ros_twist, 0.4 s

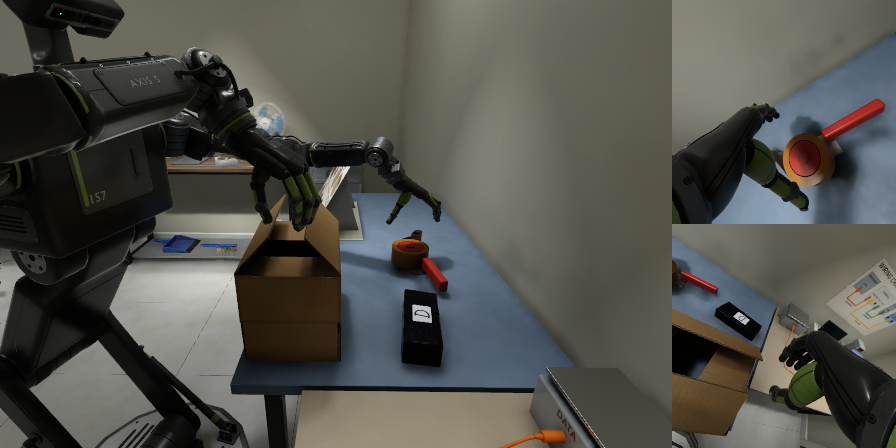R 466 -41 307, 0 0 -100, 99 12 0, 40, tips 15 19 124, 21 74 125, 4 75 125, -13 75 122, -28 77 109. L 634 449 136, -1 0 -100, -91 -42 1, 96, tips 15 23 116, 21 -117 116, 4 -120 115, -12 -124 110, -29 -120 89. Base. Camera 685 -511 498, -26 89 -37, 96 28 0

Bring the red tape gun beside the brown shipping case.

right_twist: {linear: {x: 0.000, y: 0.000, z: 0.000}, angular: {x: 0.00, y: 0.00, z: 0.00}}
right_gripper: {position: 0.041}
right_thumb: {thumb_x: 0.000, thumb_y: 0.000, thumb_z: 0.000}
right_index: {index_x: 0.000, index_y: 0.000, index_z: 0.000}
right_middle: {middle_x: 0.000, middle_y: 0.000, middle_z: 0.000}
right_ring: {ring_x: 0.000, ring_y: 0.000, ring_z: 0.000}
right_little: {little_x: 0.000, little_y: 0.000, little_z: 0.000}
left_twist: {linear: {x: 0.002, y: 0.001, z: -0.007}, angular: {x: 0.00, y: 0.00, z: 0.00}}
left_gripper: {position: 0.096}
left_thumb: {thumb_x: 0.000, thumb_y: 0.038, thumb_z: -0.019}
left_index: {index_x: 0.000, index_y: -0.022, index_z: -0.011}
left_middle: {middle_x: 0.000, middle_y: -0.016, middle_z: -0.004}
left_ring: {ring_x: 0.000, ring_y: 0.000, ring_z: 0.000}
left_little: {little_x: 0.000, little_y: 0.000, little_z: 0.000}
cmd_vel: {linear: {x: 0.000, y: 0.000}, angular: {z: 0.000}}
